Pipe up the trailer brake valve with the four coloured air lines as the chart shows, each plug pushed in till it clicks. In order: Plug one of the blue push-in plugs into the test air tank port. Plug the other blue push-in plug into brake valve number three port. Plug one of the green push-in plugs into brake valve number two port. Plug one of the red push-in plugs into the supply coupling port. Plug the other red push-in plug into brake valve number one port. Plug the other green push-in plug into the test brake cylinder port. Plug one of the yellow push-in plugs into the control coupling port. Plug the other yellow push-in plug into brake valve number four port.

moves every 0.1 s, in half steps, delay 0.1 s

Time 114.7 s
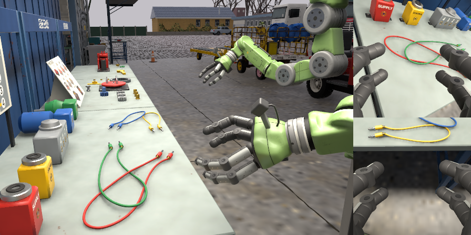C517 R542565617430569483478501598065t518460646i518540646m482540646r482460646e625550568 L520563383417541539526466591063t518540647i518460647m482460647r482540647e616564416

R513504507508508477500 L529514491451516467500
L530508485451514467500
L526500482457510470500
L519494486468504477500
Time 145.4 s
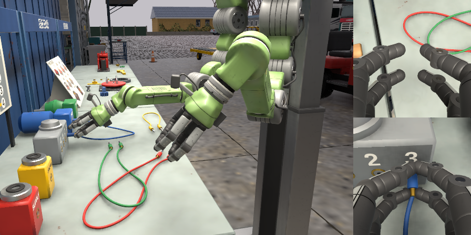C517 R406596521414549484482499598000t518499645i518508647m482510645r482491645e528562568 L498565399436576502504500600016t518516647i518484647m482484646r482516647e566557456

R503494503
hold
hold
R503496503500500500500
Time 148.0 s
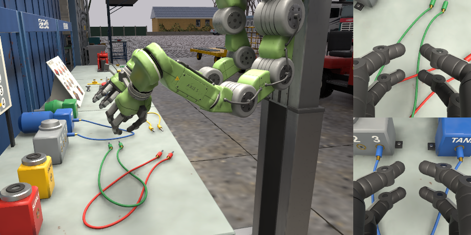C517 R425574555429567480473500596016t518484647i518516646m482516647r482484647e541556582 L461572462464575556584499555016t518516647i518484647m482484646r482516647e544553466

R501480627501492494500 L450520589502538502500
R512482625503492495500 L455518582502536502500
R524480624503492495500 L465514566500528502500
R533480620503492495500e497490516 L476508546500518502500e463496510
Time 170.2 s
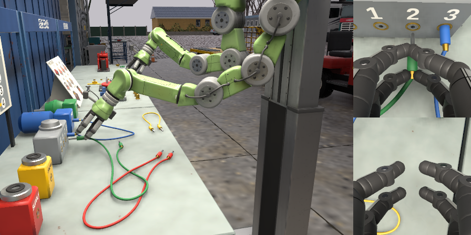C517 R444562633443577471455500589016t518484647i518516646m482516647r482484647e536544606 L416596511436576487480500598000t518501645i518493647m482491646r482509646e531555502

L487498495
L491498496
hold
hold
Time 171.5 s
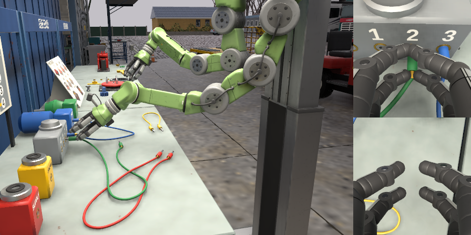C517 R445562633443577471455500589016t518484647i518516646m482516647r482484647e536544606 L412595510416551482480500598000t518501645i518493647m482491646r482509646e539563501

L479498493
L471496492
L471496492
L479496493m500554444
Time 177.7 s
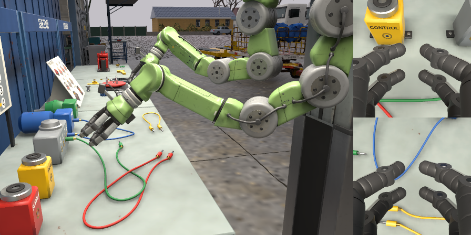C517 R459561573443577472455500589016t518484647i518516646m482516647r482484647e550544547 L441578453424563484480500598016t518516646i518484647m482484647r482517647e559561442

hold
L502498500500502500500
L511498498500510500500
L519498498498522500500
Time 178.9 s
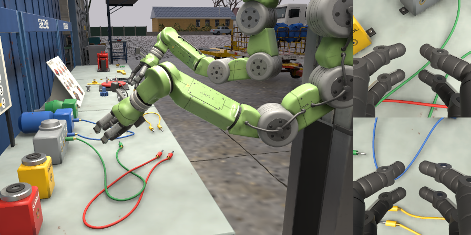C517 R459562573443577471455500589016t518484647i518516646m482516647r482484647e550544547 L454577458435567536552505585016t518516646i518484647m482484647r482517647e566563431

L532496505497552495500
L530498504497552495500
L530498504497552495500
L530498504497554495500
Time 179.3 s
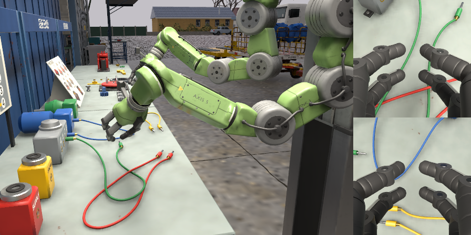C517 R459562573443577471455500589016t518484647i518516646m482516647r482484647e550544547 L461577460455570556581506558016t518516646i518484647m482484647r482517647e561560428

L530498504497554495500
L529498506497552495500
L529496506495552495500
L529496506495552497500
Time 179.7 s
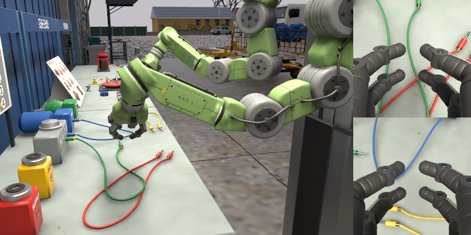C517 R459562573443577471455500589016t518484647i518516646m482516647r482484647e550544547 L467576462482573566598504522016t518516646i518484647m482484647r482517647e552554426

L529496506497552497500
L529498508497552495500e453464502
L527498508495550495500
L525498507497544497500
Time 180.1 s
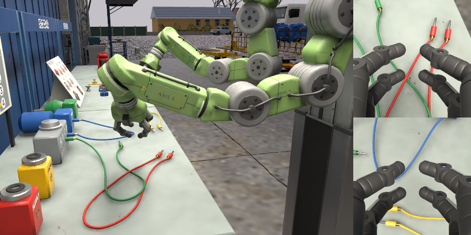C517 R459562573443577471455500589016t518484647i518516646m482516647r482484647e550544547 L474576464510575566598502483016t518516646i518484647m482484647r482517647e543546427

L521496507497536497500
L516498503497526497500
L510498500498514500500
L506498499500504500500
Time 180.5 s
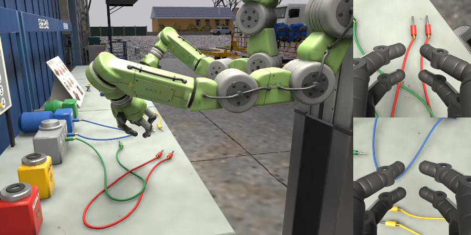C517 R459562573443577471455500589016t518484647i518516646m482516647r482484647e550544547 L477576465524576561593500463016t518516646i518484647m482484647r482517647e539539428

hold
hold
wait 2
L508510510500498500500e505502505
L515522526500496500500e514510509
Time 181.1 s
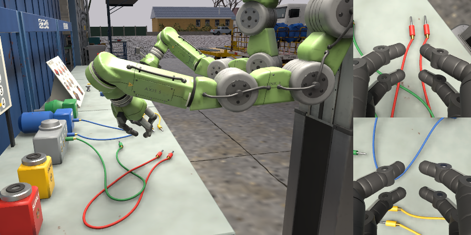C517 R459562573443577471455500589016t518484647i518516646m482516647r482484647e550544547 L477576465524576561593500463016t518516646i518484647m482484647r482517647e540540429

L521532537500496500500e521526515
L523540546500494500500e527536518
L522542548500494500500
L522542548502494502500
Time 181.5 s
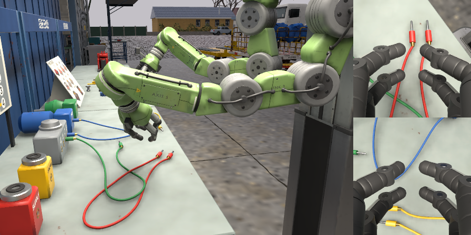C517 R459562573443577471455500589016t518484647i518516646m482516647r482484647e550545547 L481584474522576562594499467016t518516646i518484647m482484647r482517647e545546433

L522544548502494500500
L523544546500494500500
L520548541500494500500
L517552534
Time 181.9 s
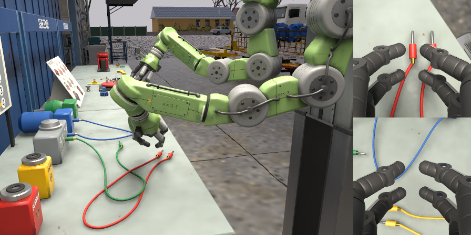C517 R459562573443577471455500589016t518484647i518516646m482516647r482484647e550544547 L485594485519576562596500471016t518516646i518484647m482484647r482517647e551553436

L513546523502496500500
L508534512
L505524505
L502516502500500502500
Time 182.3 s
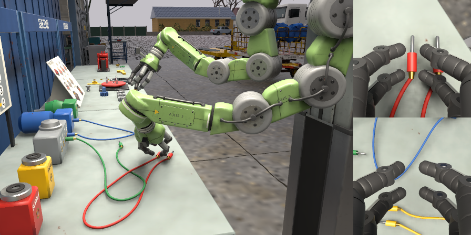C517 R459562573443577471455500589016t518484647i518516646m482516647r482484647e550544547 L487604490518575563596500473016t518516646i518484647m482484647r482517647e553557437

hold
hold
Lr500499500
hold
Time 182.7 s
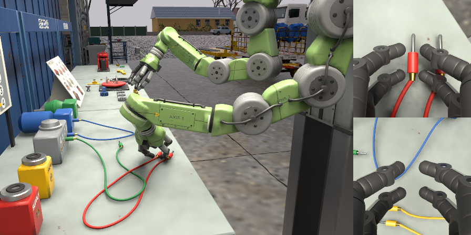C517 R459562573443577471455500589016t518484647i518516646m482516647r482484647e550544547 L487605490518575563596500473016t518516646i518484647m482484647r482517647e552557437

L503502497t500498500i500503500m500503500r500497500
Lt500496500i500505500m500505500r500495500
L503502495i500505500
Lt500496500i500506500m500505500r500495500
Lt500496501i500506500m500505500r500495500
Lt500496501i500506500m500505500r500494500
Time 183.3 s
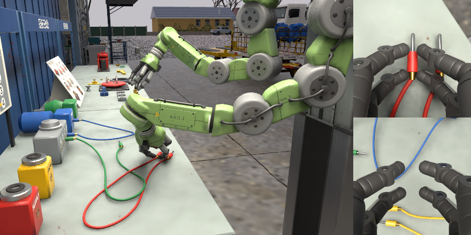C517 R459562573443577471455500589016t518484647i518516646m482516647r482484647e550544547 L487605490518575563596500473005t518511646i518491647m482489647r482513647e553557437

Lt500495500m500501500r500497500
Lt500494499i500505499r500499499
Lt500494499i500506499
Lt500494499i500506499
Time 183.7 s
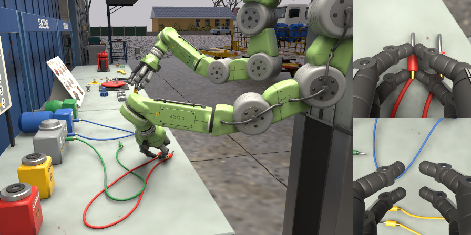C517 R459562573443577471455500589016t518484647i518516646m482516647r482484647e550544547 L487605490517575563596500473000t518506648i518494648m482490647r482513647e553557437

Lt500495499i500504498m500502499
Lt500487493i500520489m500518492r500481492
L503500497t500472481i500540470m500538474r500461475
L503492497t500460466i500553446m500551452r500448453
L502478498t500458462i500555438m500553444r500446445
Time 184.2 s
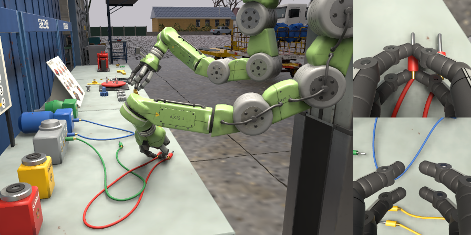C517 R459562573443577471455500589016t518484647i518516646m482516647r482484647e550544547 L487605490518576563596500473000t518504646i518495647m482492646r482511646e553557437

L502454498
L502438498t500460464
L502442498t500461465
L502454498
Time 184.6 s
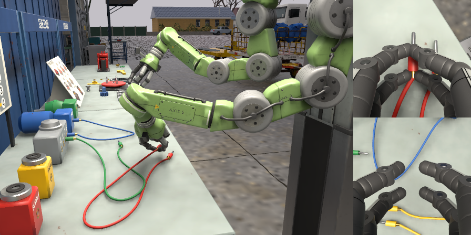C517 R459562573443577471455500589016t518484647i518516646m482516647r482484647e550544547 L487595489517576563596500473000t518502645i518494647m482493646r482511646e553554437

L502474498
L502492498
hold
hold
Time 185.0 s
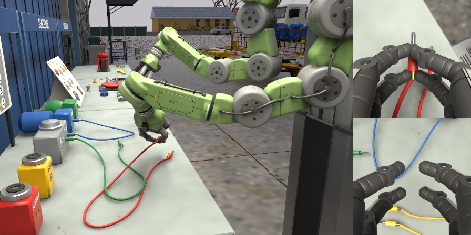C517 R459562573443577471455500589016t518484647i518516646m482516647r482484647e550544547 L487591489518576563596500473000t518502645i518494647m482493646r482511646e552552437

L491494494500490500500
L476490487500478500500
L464488478500466500500
L454486474500458500500
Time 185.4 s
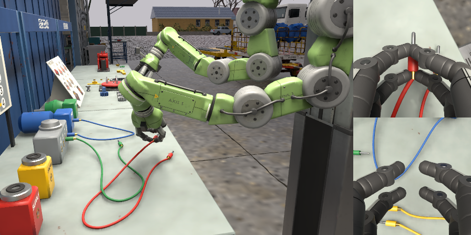C517 R459562573443577471455500589016t518484647i518516646m482516647r482484647e550544547 L482589487508576565599500488000t518502645i518494647m482493646r482511646e553553436

L447484472500452500500
L446484474500452500500
L446482474500452502500
L449482473500452502500
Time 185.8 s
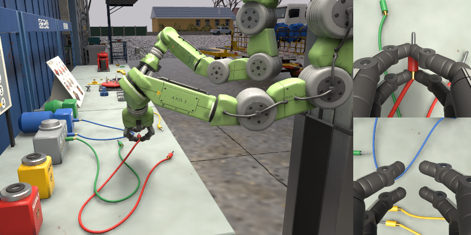C517 R459562573443577471455500589016t518484647i518516646m482516647r482484647e550544547 L469586481485576564597499524000t518502645i518494647m482493646r482511646e554554434

L452484467500452502500
L453486461500450500500
L458486450500450500500
L464488439498452502500
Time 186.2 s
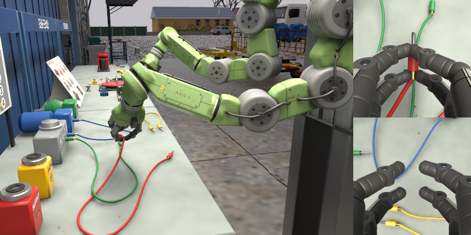C517 R459562573443577471455500589016t518484647i518516646m482516647r482484647e550544547 L458583473464576554582499557000t518502645i518494647m482493646r482511646e555554433

L469492426498452502500
L473492418500452500500
L476494413500452500500
L479496409498452502500
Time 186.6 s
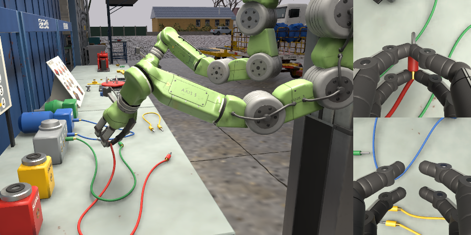C517 R459562573443577471455500589016t518484647i518516646m482516647r482484647e550544547 L450582455447576537556499583000t518502645i518494647m482493646r482511646e558555430

L486498405498454502500
L495502399498456500500
L504506396500460500500
L512510398500466500500
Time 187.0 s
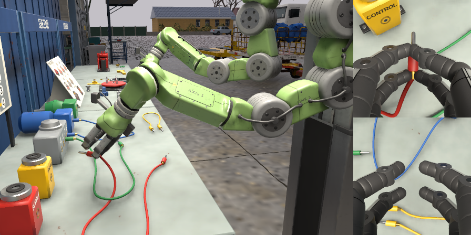C517 R459562573443577471455500589016t518484647i518516646m482516647r482484647e550544547 L448582433438576518526499596000t518502645i518494647m482493646r482511646e561556427

L516514399498470500500
L520518400498470500500
L513522401498468500500
L506528407498468500500
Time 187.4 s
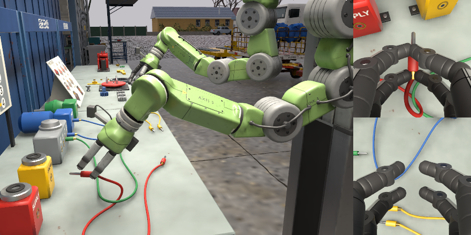C517 R459562573443577471455500589016t518484647i518516646m482516647r482484647e550544547 L451586410436577502503500600000t518502645i518494647m482493646r482511646e564558423

L493534427498468502500
L482536449498472500500
L478530471500480500500
L479524485500486502500
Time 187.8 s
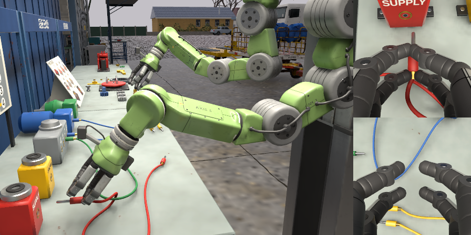C517 R459562573443577471455500589016t518484647i518516646m482516647r482484647e550544547 L448594398437577489483500598000t518502645i518494647m482493646r482511646e561558422

L489512496498492502500
hold
hold
hold
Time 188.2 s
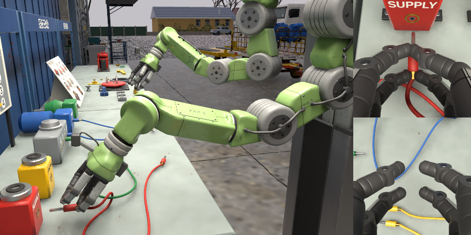C517 R459562573443577471455500589016t518484647i518516646m482516647r482484647e550544547 L446595397437577486479501598000t518502645i518494647m482493646r482511646e560558422

hold
hold
L495500497
L487500493
L484500490
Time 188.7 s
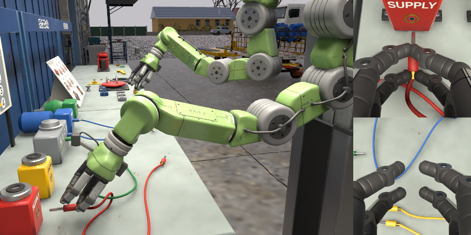C517 R459562573443577471455500589016t518484647i518516646m482516647r482484647e550544547 L445595397437577486479501598000t518502645i518494647m482493646r482511646e558558421

L483502492500502500500
L483498494
L483498494
L485500495
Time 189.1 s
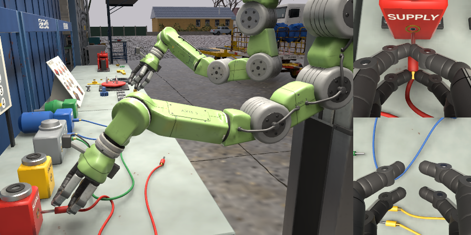C517 R459562573443577471455500589016t518484647i518516646m482516647r482484647e550544547 L440596395437577487480501598000t518502645i518494647m482493646r482511646e554556420

L491498496
L497496497
hold
hold
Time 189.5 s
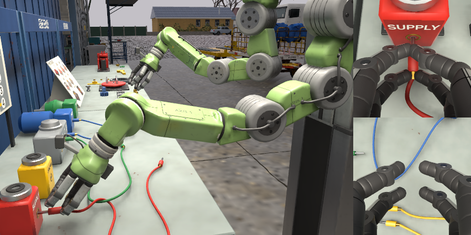C517 R459562573443577471455500589016t518484647i518516646m482516647r482484647e550544547 L438596395437577487480501598000t518502645i518494647m482493646r482511646e553555420

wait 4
L504500499
Le495514497
hold
hold
